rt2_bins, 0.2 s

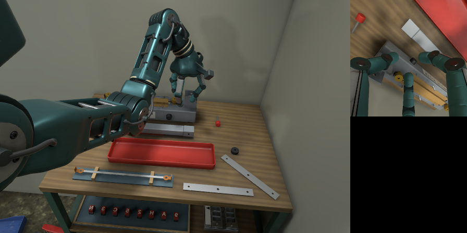R 557 -250 126, -7 3 -100, -16 99 4, 39, tips 0 -28 153, 24 14 152, -24 14 152. Base. Camera -88 -205 574, 78 -3 -63, 0 -100 4

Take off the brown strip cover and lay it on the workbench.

0 150 158 130 128 128 144 186 128 128 128 128 128 128 128 128 128 128 128 128
